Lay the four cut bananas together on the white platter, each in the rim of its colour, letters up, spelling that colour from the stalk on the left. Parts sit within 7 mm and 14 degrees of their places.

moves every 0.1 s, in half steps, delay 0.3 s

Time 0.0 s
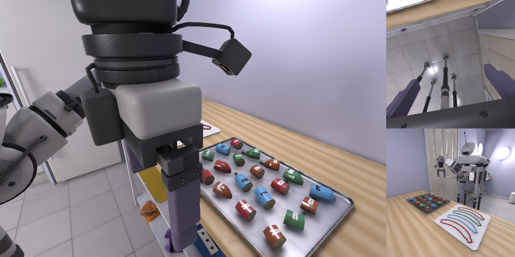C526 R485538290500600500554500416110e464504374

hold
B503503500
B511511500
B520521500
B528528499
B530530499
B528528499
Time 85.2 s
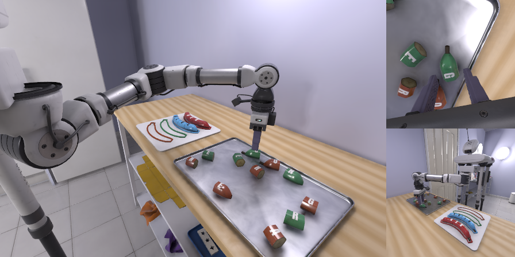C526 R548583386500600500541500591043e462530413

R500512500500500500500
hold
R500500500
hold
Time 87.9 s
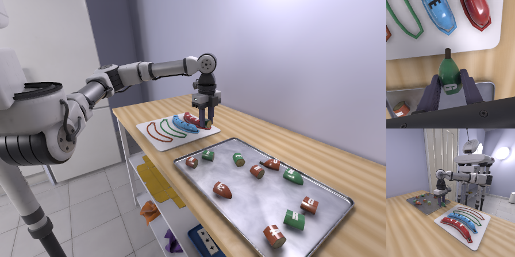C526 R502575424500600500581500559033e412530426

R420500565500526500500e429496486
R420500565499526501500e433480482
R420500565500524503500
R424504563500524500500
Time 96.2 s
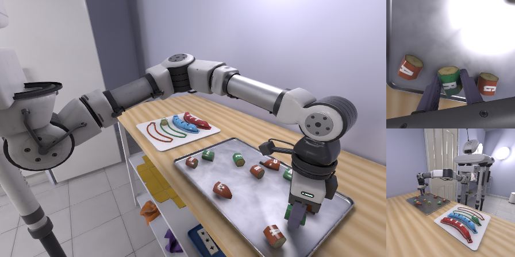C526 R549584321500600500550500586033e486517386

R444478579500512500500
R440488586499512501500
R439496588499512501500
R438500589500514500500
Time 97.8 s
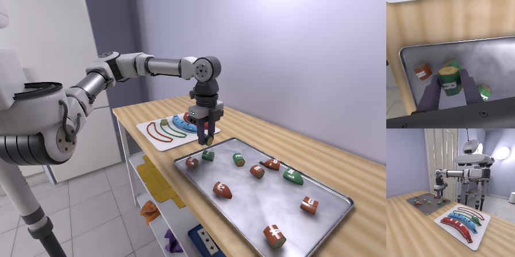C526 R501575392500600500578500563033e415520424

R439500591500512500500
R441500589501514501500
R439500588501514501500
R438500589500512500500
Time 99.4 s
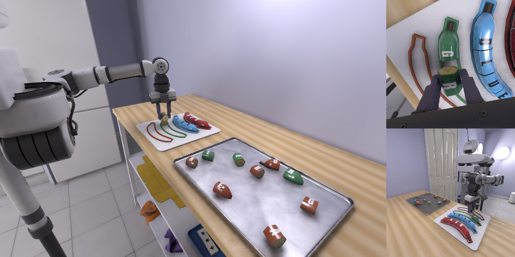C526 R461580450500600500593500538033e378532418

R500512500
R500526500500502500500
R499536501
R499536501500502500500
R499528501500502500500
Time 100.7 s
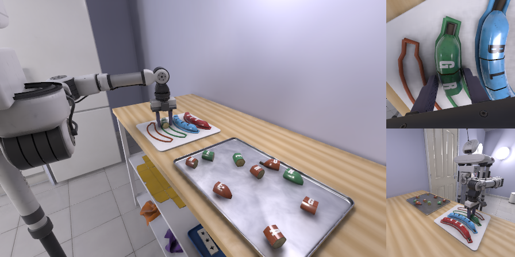C526 R461589451500600500593500537044e377537418

R500486500
R500470500
R503456497500498500500
R508450491500496500500
R519454476500492500500
R531464458500486500500
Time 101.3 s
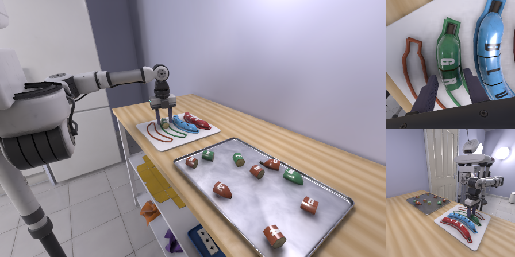C526 R461584450500600500593500538044e377534418

R542478439500480500500
R552488425500476500500
R557494419500474500500
R560498416499474499500
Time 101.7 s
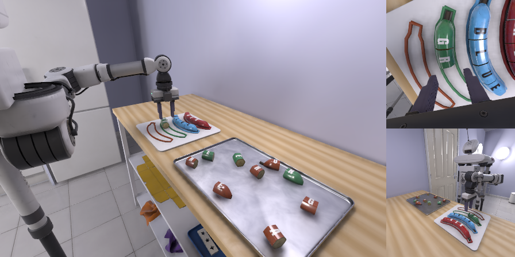C526 R467576442500600500589500546044e381529418

R560500416499474499500
R560500416500474500500
R560500416500474500500
R558500418500472500500
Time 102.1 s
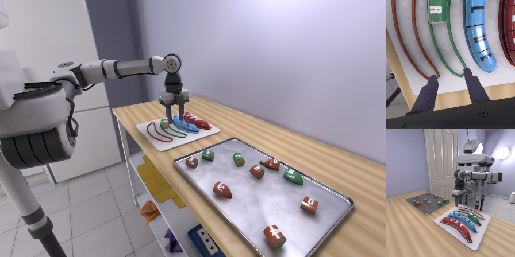C526 R480575424500600500578500563044e390525421

R558500418499472499500
R558500418500474497500
R557506419500474500500
R553510424500476500500
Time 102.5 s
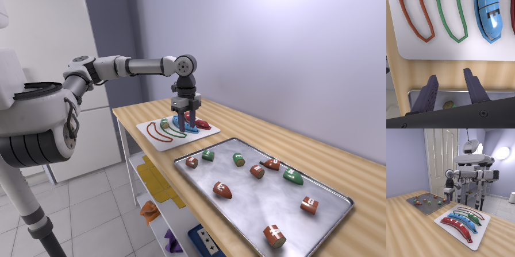C526 R492575406500600500564500577044e403520423

R546516434499480499500
R538520446499482499500
R527518462500486500500
R517512475500492500500
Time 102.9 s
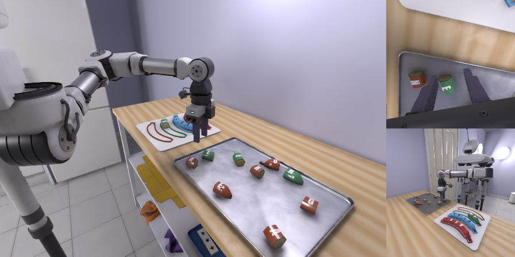C526 R504577390500600500550500587044e419517423

R508508488
hold
hold
hold
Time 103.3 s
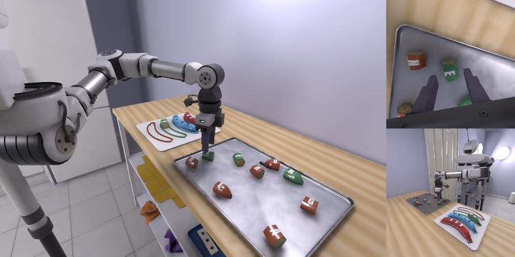C526 R508580384500600500543500590044e426517422

R500518500
R500538500501502499500
R500546500
R499542501500502500488
R499526501
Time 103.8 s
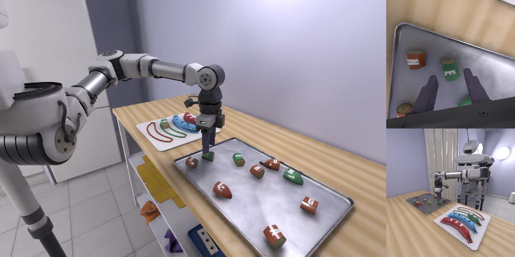C526 R508583384500600500544500590044e426519423

R500510500
hold
hold
R500502500
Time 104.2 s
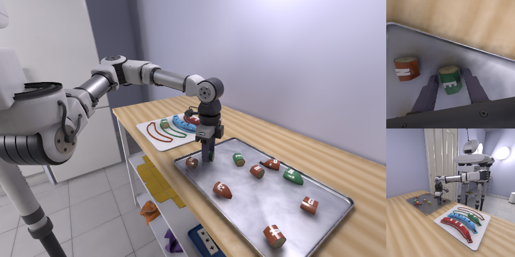C526 R508590384500600500545500589034e426522423

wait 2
R500488500
R500472500
R499456504e491488498
R495448509
R481454526500506500500
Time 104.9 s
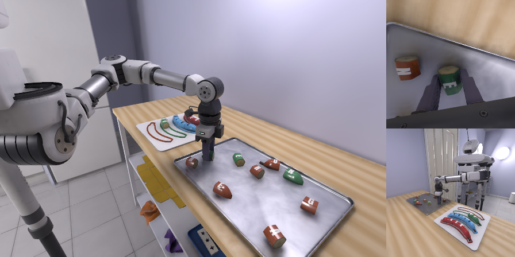C526 R508587384500600500545500589033e426520423

R467464543500512500500
R455472562500516500500
R447476573499518501500
R440486581499520501500
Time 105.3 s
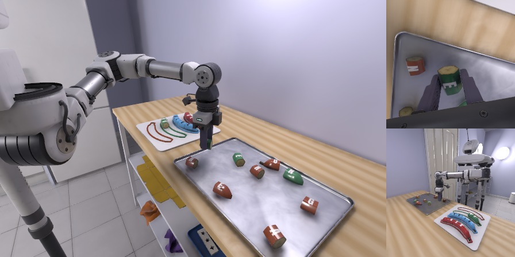C526 R504578389500600500549499587033e419518423

R437496584500522500500
R439500585500522500500
R439500585500522500500
R437500584501522501500
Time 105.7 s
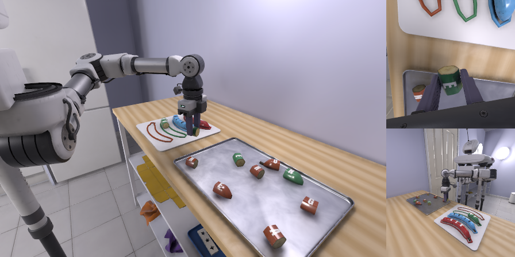C526 R492575406500600500561500579033e402521423

R439500582501520501500
R441504579500520500500
R444510576500520500500
R451516566501518501500
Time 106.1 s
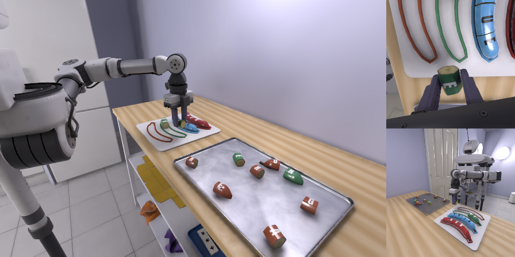C526 R479575424500600500573500569033e388525420

R462518554501514501500
R472516540500510500500
R481512524500506500500
R491506513
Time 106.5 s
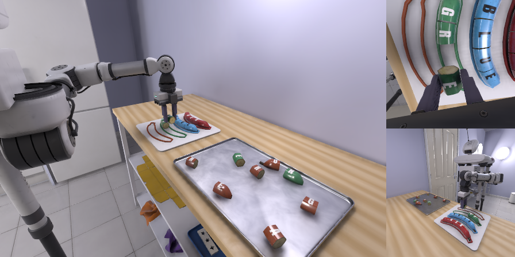C526 R468577439500600500581500559033e380529418

hold
R500500500
hold
R500502500
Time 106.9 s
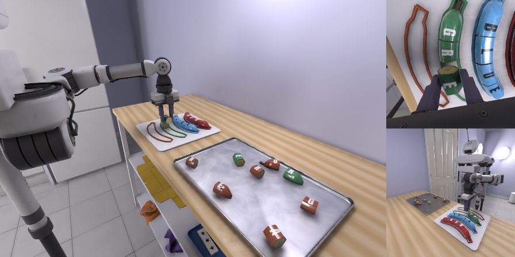C526 R466579442500600500582500557033e379530418

R500514500
R500528500
R500534500500502500500
R499536501
R499530501500502500500
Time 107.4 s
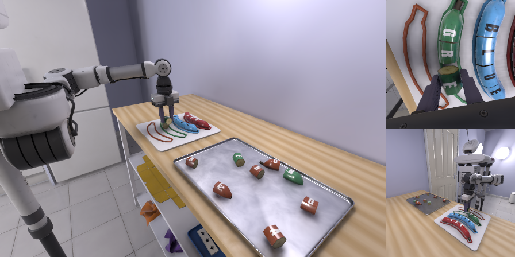C526 R466582442500600500582500557033e378532418

R497520503500502500511
R499510501
R500504500500498500500
hold
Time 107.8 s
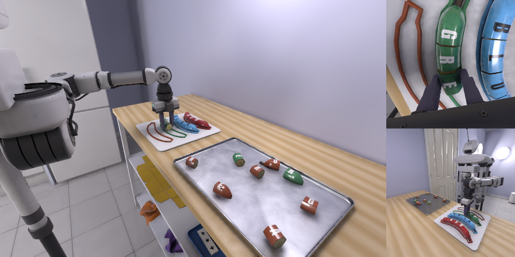C526 R465588443500600500583500555033e378535418

hold
R500500500
hold
hold
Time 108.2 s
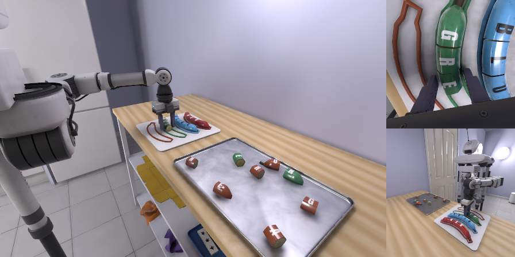C526 R465589443500600500583500556044e378535418

hold
R500488500
R500472500
R501456499
R508448494
R522454479500504500500
R539466463500510500500
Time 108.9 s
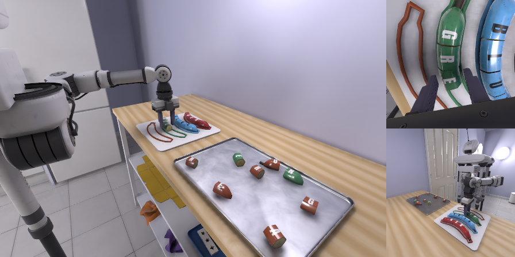C526 R465584442500600500583500556044e378532418

R556478448500514500500
R566486436500516500500
R572494430500518500500
R575498430500518500500
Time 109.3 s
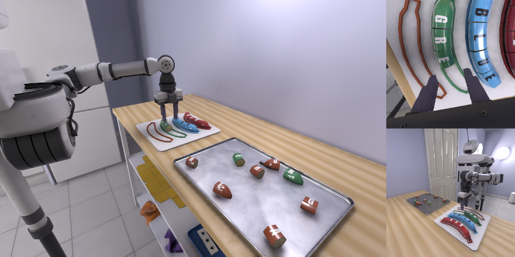C526 R473576435500600500586500551044e384528420

R576500428500518500500
R574502427500518500500
R574502427500516500500
R576500428499518499500
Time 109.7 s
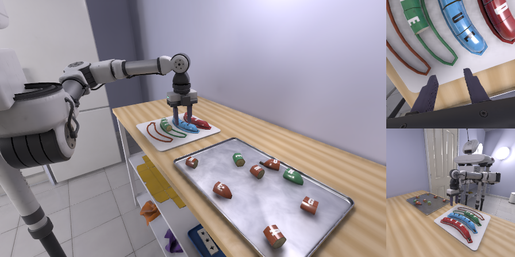C526 R489575420500600500592500539044e399526423

R576498428499518499500
R573500429500518500500
R573500429500518500500
R575502430500518500500
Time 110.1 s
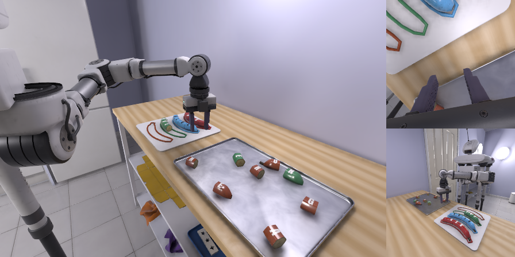C526 R505575404500600500596500526044e417524425

R573506431500516500500
R568510435500516497500
R557516444500514497500
R547522454500512500500
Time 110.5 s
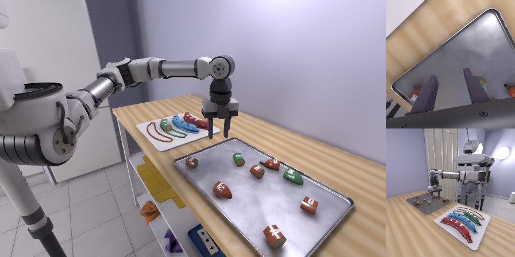C526 R522576387499600500599501512044e436524422

R535520467500508500500
R523516478
R511508491499502499500
hold
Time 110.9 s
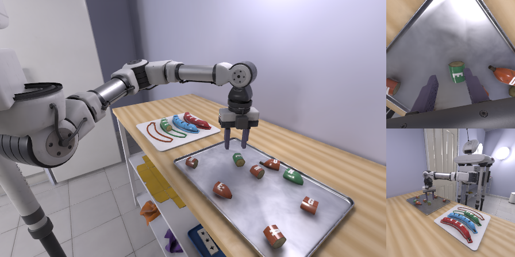C526 R531579379500600500600500505044e449525418

hold
hold
R500518500
R501538501
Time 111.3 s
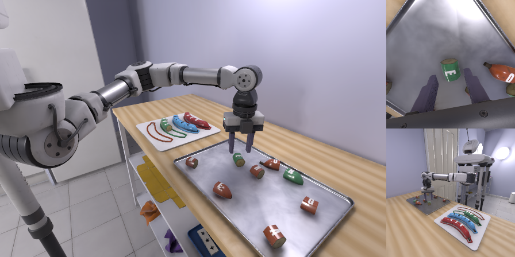C526 R532580378500600500600500504044e451526417

R501546501
R501542501500500500488
R500526500
R500512500
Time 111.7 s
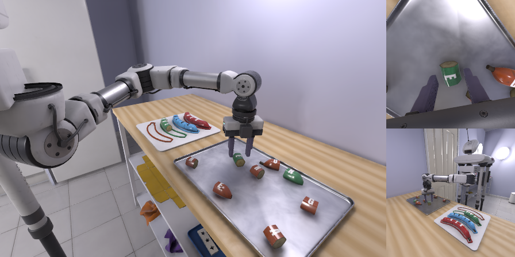C526 R533587378500600500600500504044e451529418

hold
hold
hold
R500486500
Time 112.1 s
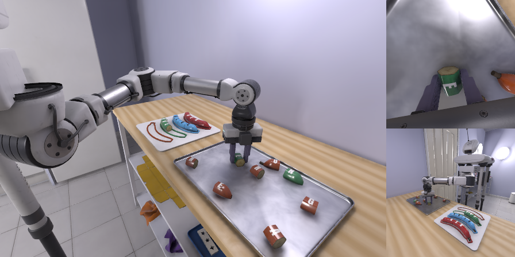C526 R533590378500600500600500504033e451531418

R500472500
R497456503501498499500
R493448507501496501500
R477452522500492500500
R461466537500486500500e453490516
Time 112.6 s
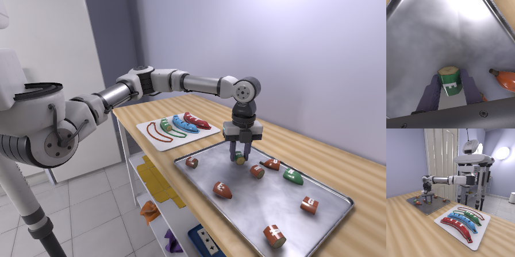C526 R533586378500600500600500504033e451528418

R442472552500480500500
R432478563500476500500
R425486570500472500500
R423494570499472501500
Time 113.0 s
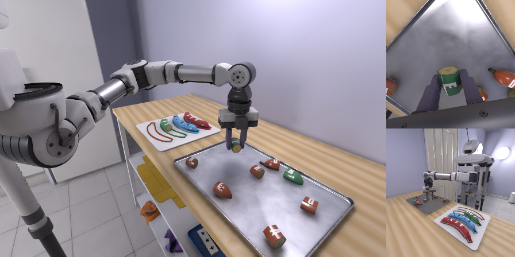C526 R526577384500600500599500512033e441525421

R421500572499472501500
R423500573500472500500
R423500573501472501500
R423500570501472501500
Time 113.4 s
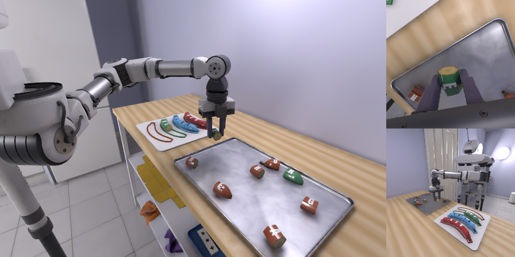C526 R510575399500600500595500532033e421524424

R424500572500472500500
R424500572500474500500
R425504570500474500500
R431510564500474500500
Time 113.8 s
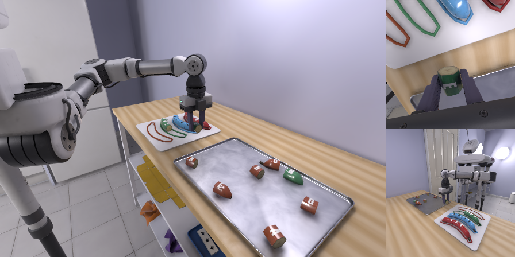C526 R492575416501600500585499553033e401525424

R439514555499478501500
R450518546500482503500
R463516534501488501500
R477512522500492500500
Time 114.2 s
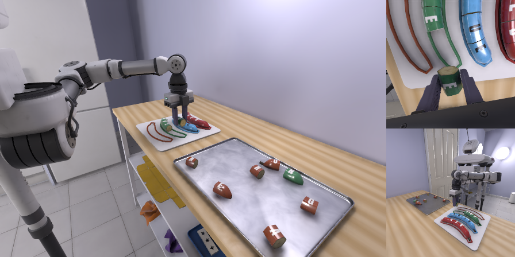C526 R478576429501600500575499566033e387526420

R489506509500496500500
R497502503
R500500500
hold
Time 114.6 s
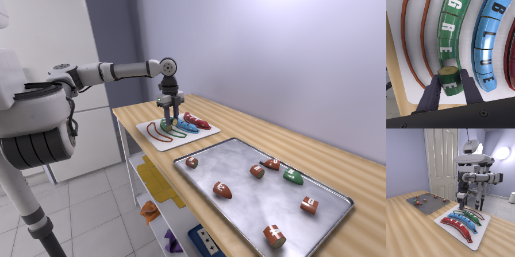C526 R472579435500600500569500572033e382528419

R500502500
R500514500
R501526499
R500534500
R499536501500502500500
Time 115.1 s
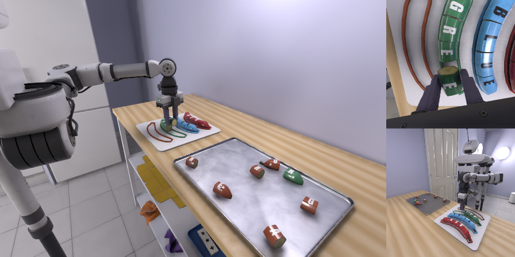C526 R471580435500600500569500573033e382528419

R497530503
R497520503500502500511
R499510501500500500500
R500504500500498500500
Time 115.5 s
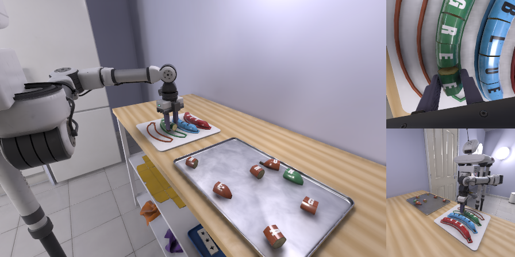C526 R471587435500600500569500572033e382532420

R500502500
hold
hold
hold
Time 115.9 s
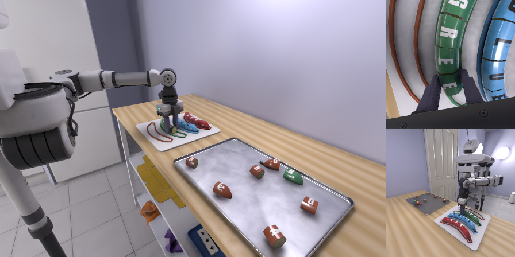C526 R471589436500600500569500572043e382532420

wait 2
R500486500
R500470500
R503456497
R508450494
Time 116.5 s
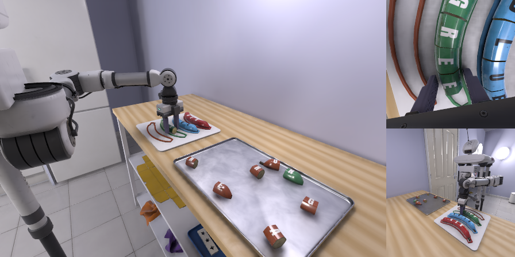C526 R471588436500600500569500572044e382532419

R524454479
R545466462
R564478447
R576488437
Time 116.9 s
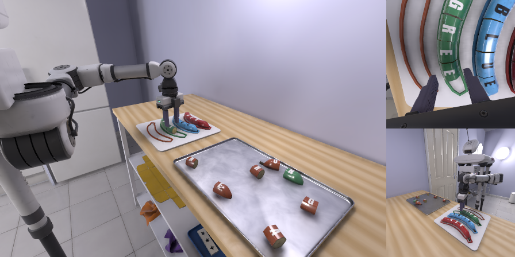C526 R473578434500600500569500572044e384527419

R583494432500502500500
R585498431
R586500429
R586500429501502499500
